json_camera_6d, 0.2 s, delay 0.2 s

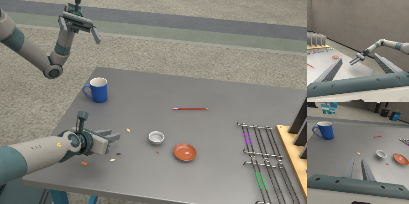R -150 121 924, 37 0 93, 89 30 -35, 28. L -293 -272 1032, 37 63 -68, -82 -13 -56, 128. Camera 703, 6 -81 -58
{"right": {"position": [-0.150, 0.121, 0.924], "rotation": [0.279, -0.954, -0.113, 0.888, 0.301, -0.347], "gripper": 0.028}, "left": {"position": [-0.293, -0.272, 1.032], "rotation": [0.439, -0.766, -0.469, -0.819, -0.128, -0.559], "gripper": 0.128}}

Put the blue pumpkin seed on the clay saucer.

{"right": {"position": [-0.223, 0.122, 0.942], "rotation": [0.159, -0.987, -0.011, 0.978, 0.159, -0.132], "gripper": 0.028}, "left": {"position": [-0.294, -0.272, 1.032], "rotation": [0.439, -0.766, -0.469, -0.820, -0.127, -0.559], "gripper": 0.128}}
